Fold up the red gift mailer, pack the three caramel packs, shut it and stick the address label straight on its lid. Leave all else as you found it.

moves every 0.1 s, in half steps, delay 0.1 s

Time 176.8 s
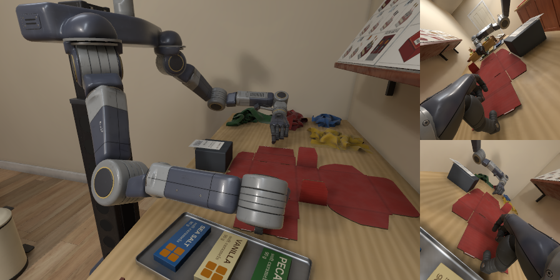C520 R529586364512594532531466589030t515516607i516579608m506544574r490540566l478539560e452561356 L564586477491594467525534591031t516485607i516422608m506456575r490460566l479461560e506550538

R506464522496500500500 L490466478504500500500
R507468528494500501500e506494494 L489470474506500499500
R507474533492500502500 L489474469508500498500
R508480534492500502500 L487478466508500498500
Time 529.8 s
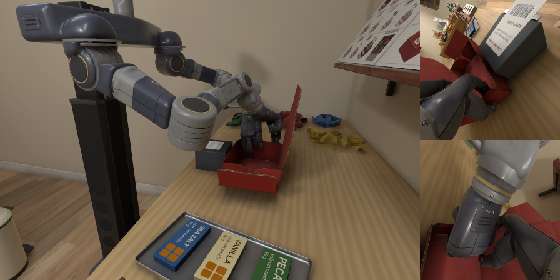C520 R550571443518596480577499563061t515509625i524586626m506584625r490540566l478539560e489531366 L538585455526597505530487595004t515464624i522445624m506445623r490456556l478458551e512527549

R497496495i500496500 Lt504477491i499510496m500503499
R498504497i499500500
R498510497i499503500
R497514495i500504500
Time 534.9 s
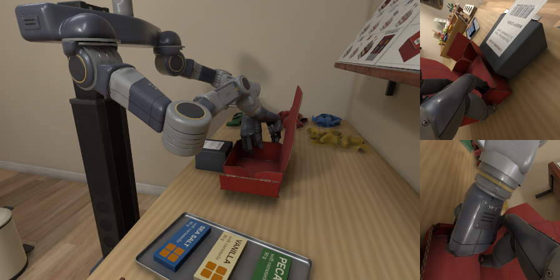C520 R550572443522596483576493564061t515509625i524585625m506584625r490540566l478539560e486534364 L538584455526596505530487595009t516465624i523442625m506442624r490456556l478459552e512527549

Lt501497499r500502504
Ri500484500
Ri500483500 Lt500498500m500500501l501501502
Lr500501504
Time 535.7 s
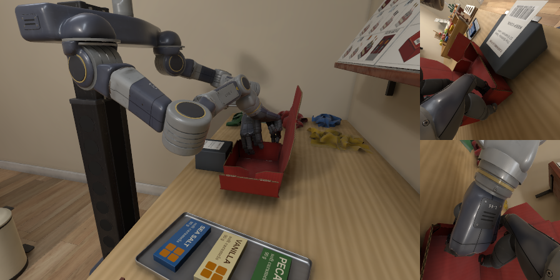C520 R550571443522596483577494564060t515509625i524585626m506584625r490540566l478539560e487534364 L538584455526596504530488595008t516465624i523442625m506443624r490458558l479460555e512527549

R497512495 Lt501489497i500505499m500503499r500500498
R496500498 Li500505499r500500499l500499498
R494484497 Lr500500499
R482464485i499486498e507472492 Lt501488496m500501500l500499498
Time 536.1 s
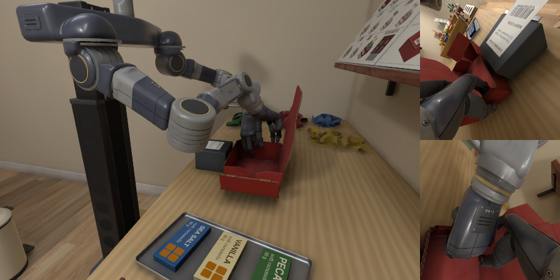C520 R550570444519596481577497563057t515509625i525578626m506584625r490540566l478539560e488533366 L538584455526597505530488595005t516464624i523444624m506444624r490457556l478459552e512527549

R473454477i500498499e500470479
R481468483i500512501 Le502496499
Ri500515501
hold
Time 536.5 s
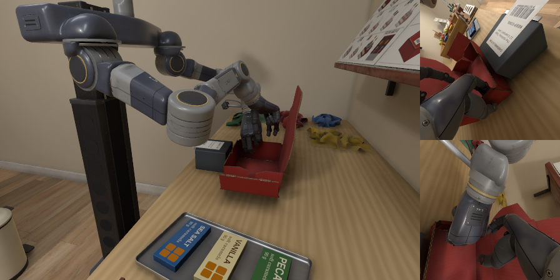C520 R547563440518596479578499563055t515509625i524575625m506584625r490540566l478539560e488528363 L538584455526597505530487595005t516464624i524444625m506444624r490457556l478458551e512527550

Ri500505500
Ri500502500
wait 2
R500498500
hold
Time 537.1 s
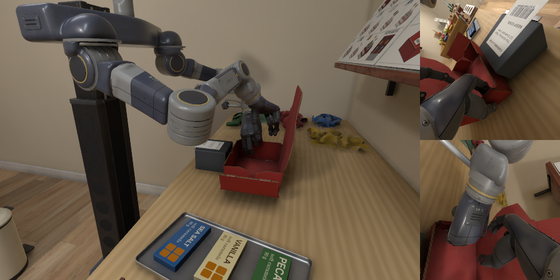C520 R547563440517596479578500563059t515509625i524584625m506584625r490540566l478539560e489528363 L538584455526597505530488595005t516464624i524444625m506444624r490457556l478458551e512526550

Li499506498m500501500
hold
Rt500499500i500502500m500501500
R486496487503512498500t500491500i500510500m500510500
R465488467510530494500t500483500i500518500m500518500
R452484454514542492500t500480498i500517500m500520500
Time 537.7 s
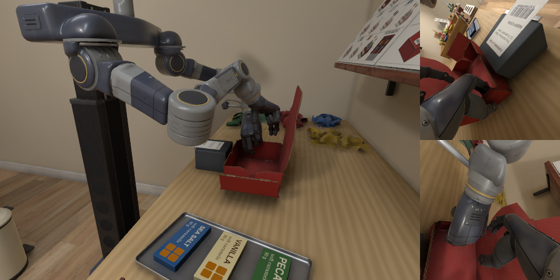C520 R546562439517596479580499560064t515507625i524586625m506586625r490540566l478539560e488528362 L538584455525597505530488595005t516464624i524444625m506444624r490456556l478458551e512526550

R450486450514546492500
R451490452509546492500i500505499 Lm500499500
R451494452502546492500e489510493
R451500452494546494500e501502502
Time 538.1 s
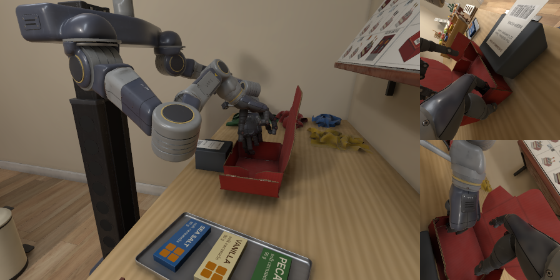C520 R535560429517597483595488530096t515488623i524604625m506606625r490540566l478539560e481534357 L538584455526597505530488595005t516464624i524444625m506444624r490456556l478458551e512526550

R452506454490548494500e510504513 Lt501490497i499505498m500503499
R453510455486548496500e515504521
R455514459483546498500e527478519
R460516463483540498500e547402510 Lt501489497m500501500
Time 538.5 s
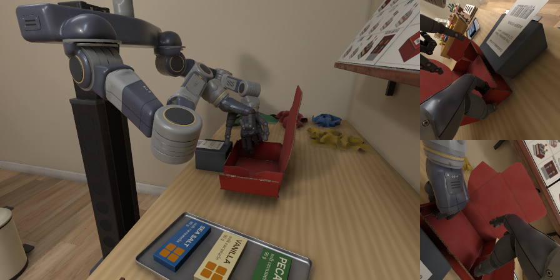C520 R525560418514595472599484495096t515488623i524606624m506606625r490540566l478539560e482535358 L538584455526597505530488595005t516464624i524444624m506444624r490456556l478458551e512526550

R464516463485538497500e555348512
R469518463485536497500e547360533
R478540466486530496500e532420539
R488560472489524497500e521474536
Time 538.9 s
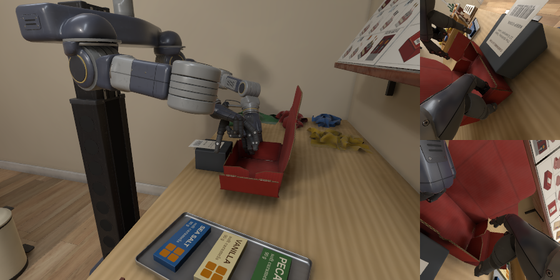C520 R517564409507591459593479469096t515488623i524606624m506606625r490540566l478539560e492510362 L538584455526597505530488595005t516464624i524444624m506444625r490456556l478458551e512526550

R494542482495514499500e511496523
Re504494507
R497500499
hold
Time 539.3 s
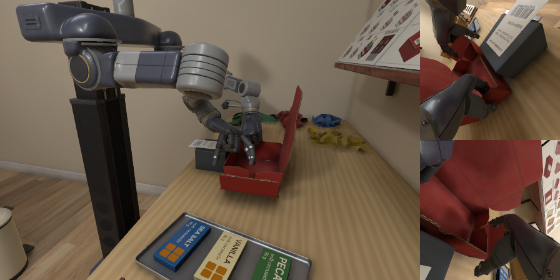C520 R515573405503589454588476460096t515488623i524606624m506606625r490540566l478539560e495507367 L538584455526597505530488595005t516464624i524444624m506444625r490457556l478458551e512526550

hold
hold
hold
hold
hold
hold
hold
hold
hold
Lt500489496i498506498m499500500
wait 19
Lt499489496m501500500
hold
hold
hold
hold
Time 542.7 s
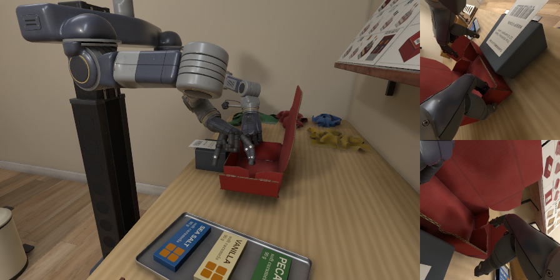C520 R515573405503589454588476460096t515488623i524606624m506606625r490540566l478539560e495506367 L538584455525597505530488595006t516464624i523444624m506443625r490456556l478458551e512526550

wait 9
R512504493e499486498
R525506488502500503500e497468499 Lt499491497i500503498m500499500
R525506488503500505500e495470491 Lt499493498i500502499
R522506490504500507500 Lt499494499i500501500m500501499r500501501l501500501
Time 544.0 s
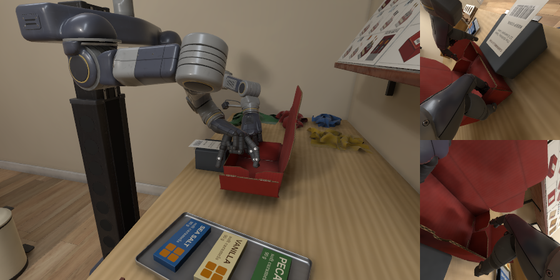C520 R519574403502589455589478460096t515488623i524606624m506606625r490540566l478539560e495503367 L538584455525597505530487595006t516464624i523444624m506443625r490456556l478458551e512526549

R516508491504500511500 Lt499495499i500501500r500501502
R510510494506500515500 Lt499496499i500501500m500501500l501501502
R506512499508500514500 Li500501500r500501503
R502514499507500512500t500502501 Lm500499501r500501503l501501502
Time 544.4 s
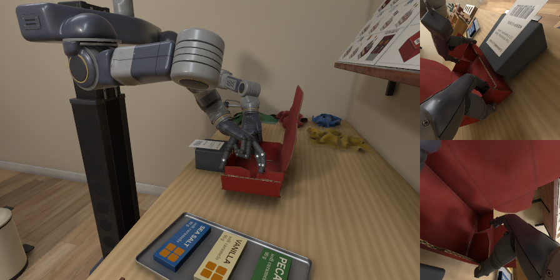C520 R522576402493591458590488459096t515486622i524606624m506606625r490540566l478539560e493501364 L538584455526597505530487595007t516465624i523443625m506443625r490457556l478459552e512526550

Rt501503501 Lr500501504l501501502
Lt499496499i500501500r500501504
R500502500t502504501 Ll500500502
Rt502503501 Lm500500499
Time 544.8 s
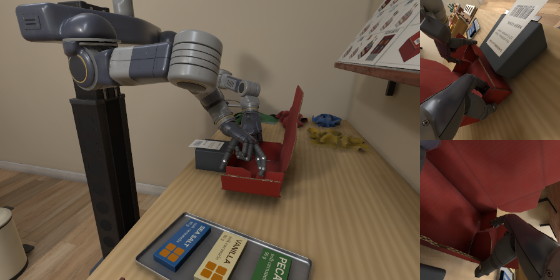C520 R522577402489591460591493459096t514487622i524606624m506606625r490540566l478539560e492502362 L538584455526596504530488595008t515465624i523442625m506442625r490458557l479460554e512526550

Rt502503501
Lt500497499r500501504
Rm501500500
hold
Rt502501500i499501500
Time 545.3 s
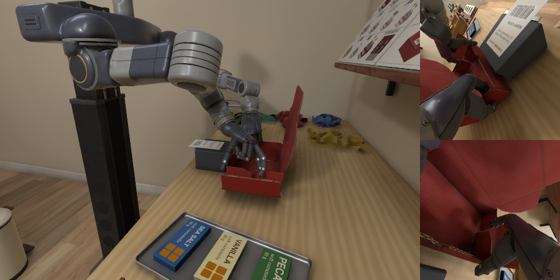C520 R522577402490591460591493459096t515489623i524606624m506606625r490540566l478539560e492502362 L538584455526596504530488595008t516465625i523442625m506442624r490459557l478460555e512526550

Rm501501500
Rt502502500
Rt501502500
Rt501503501
Rt500502500
hold
Rt500501500m502500500
hold
Rt500499500i499502499
Rt499498500
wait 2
Rt500499500m501500499
Rt500499500i499503499
hold
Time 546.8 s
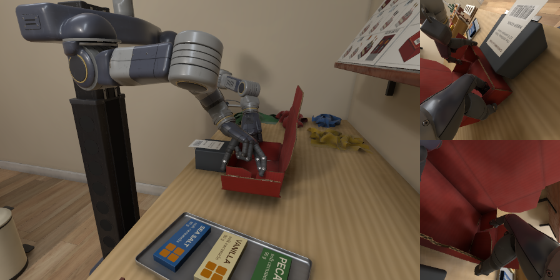C520 R522577402490591460591492459096t515489623i524605625m506606625r490540566l478539560e492502362 L538584455526596504530488595008t516465625i523442625m506442624r490459557l478460555e512526550

Ri499503499
Rt500501500
hold
Rt500502500i498502499m501500501
Rt500499500
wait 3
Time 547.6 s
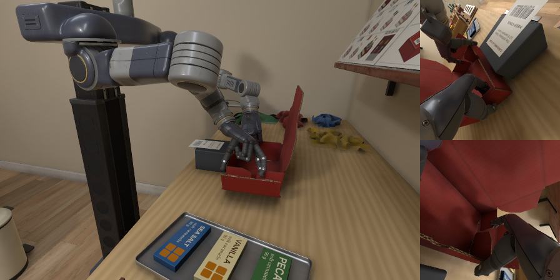C520 R522577402490591460591492459096t515487622i524605624m506606626r490540566l478539560e492502362 L538584455526596504530488595008t516465625i523442625m506442624r490459558l478460555e512526550

hold
hold
hold
Rt500502501 Lt500497499
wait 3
Ri499503498
Ri500496500m501495500
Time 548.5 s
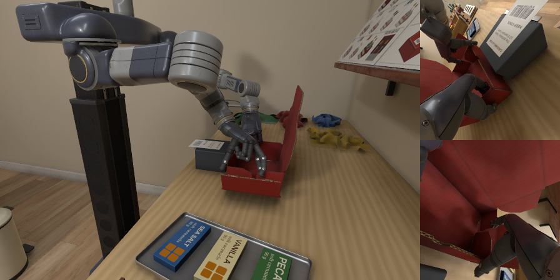C520 R522577403490591460591492459096t515487623i524605624m506607626r490540566l478539560e492502362 L538584455526596504530488595008t516465624i523442625m506442624r490459558l478460555e512526550

R499504498501500502500t500501500i500495501m500495500
R501508497502500503500
R501512497503500505500t500502501i500503499m501500500
R500512500501500506500t501516504i500498501m501494501r500500498l501500498
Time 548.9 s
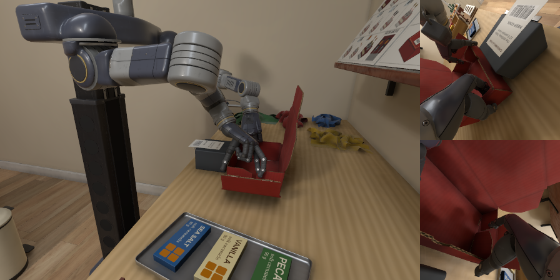C520 R522578402488591461591494459096t514488623i524597627m505603625r490540566l478539560e492503362 L538584455526596504530488595008t516465624i523442625m506442624r490459558l478460555e512526550

R500510500t501530505i499492502m501487501r500500497
R499510498502500503500t501531504i499490502m501486501l501501497
Rt502524502i498491501m501487500r500500497l501501497
R499504498t502511500i499491500m501495499r500500497
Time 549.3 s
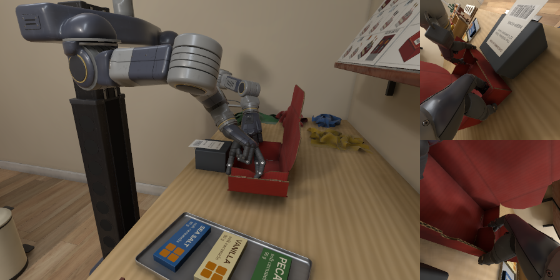C520 R522580402486591462591497459070t513508627i524596627m505591626r490540563l479539557e492504362 L538584455526596504530488595008t516466624i523442625m506442624r490459558l478460555e512526550

Rt502500500i499493500m501501500l500500498
Rt502494500i499496500m500505500r500500497l500500498
Rt502491499i499499500m500507500l500500498
Rt502492499i499500500m500508500r500501497l500501498
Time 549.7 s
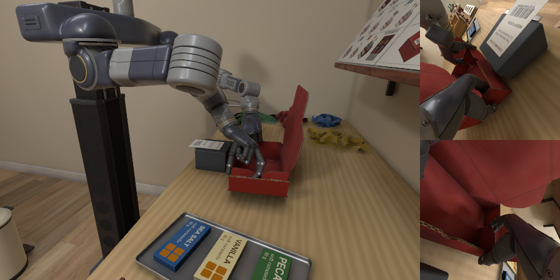C520 R522580402486591462591497459072t514504627i524595626m506589626r490540560l479540554e492504362 L538584455526596504530488595008t516465624i523442625m506442624r490459558l478460555e512526550

Rt501497499i500498500r500501499
Rt500497499i500499499m501505499l500501500
Rt500494498i500503499m501507499r500500504l501499504
Ri500506499m501509499r500499505l500499504
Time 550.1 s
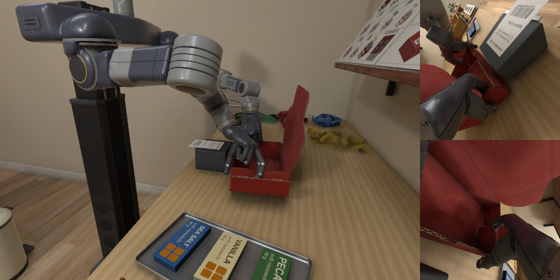C520 R522580402486591462591497459080t515499625i524595626m506594626r490541559l478541553e492504362 L538584455526596504530488595008t516466624i523442625m506442624r490459558l478460555e512526550

Rt500495499m501509499
Ri500502500l500500502
Rm500504499r500500502
R500496500t500495499i500504499m500509499r500500502l500500502
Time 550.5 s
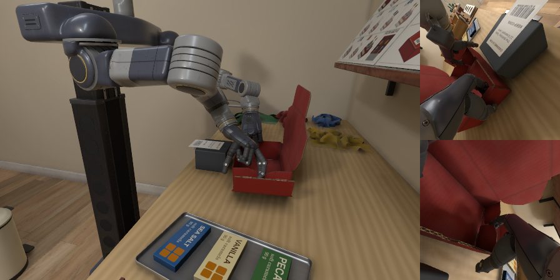C520 R522580402486591462591497459093t515493624i524601625m506601625r490540563l478540557e492504362 L538584455526596504530488595008t516466624i523442625m506442624r490459558l478460555e512526550

R497490499t500494499i500505499m500510499r500500502
R496480500m501510499
R496470500m500501501r500500501l501499501e497480499
R492464502499498498500m500496501e497472499
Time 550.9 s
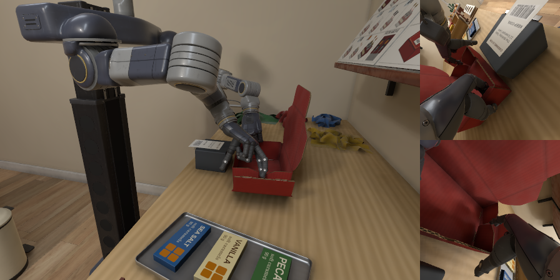C520 R522577402486591462591497459096t515488623i524606624m507612624r490540565l478540559e491503361 L538584455526596504530488595008t516466624i523442625m506442624r490459558l478460555e512526550

R482470506498490497500
R475478508497486495500
R466486508497488495500
R462494510m500499500e504492502
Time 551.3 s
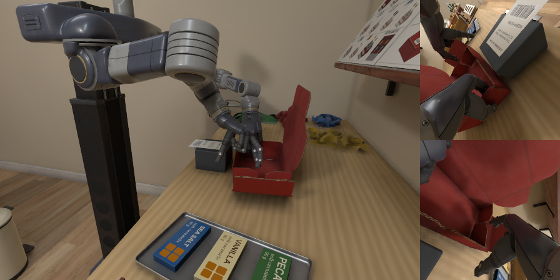C520 R518571404491591460594493465096t515487623i524606624m506607625r490540566l479539560e491498361 L538584455526596504530488595008t516466624i523442625m506442624r490459558l478460555e512526550

R460500511500498500500e508482514
R467500510e508478518
R484500505500500500500e504488511
hold
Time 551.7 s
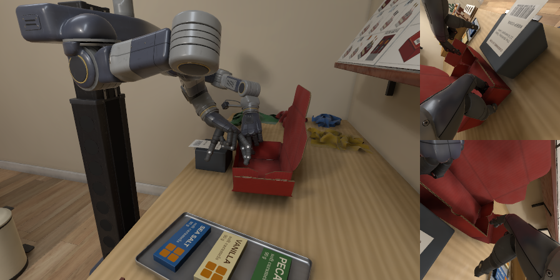C520 R510571406493591459594493467096t515487623i524606624m506606625r490540566l479539560e492495364 L538584455526596504530488595008t516466624i523442625m506442624r490459558l478460555e512526550

hold
hold
R498500501
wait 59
R500514500500498500500
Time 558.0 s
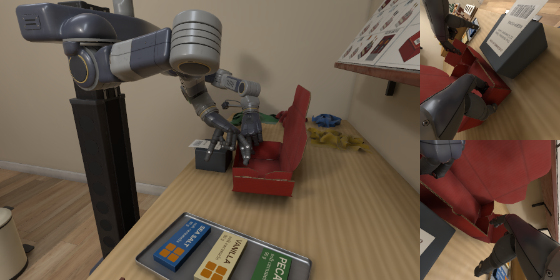C520 R510571406493591459594493467096t515487623i524606624m506606625r490540566l479539560e492494364 L538584455526596504530488595008t516466624i523442625m506442624r490459558l478460555e512526550

R500528500500496500500
R499530498
R500524500
R502518499
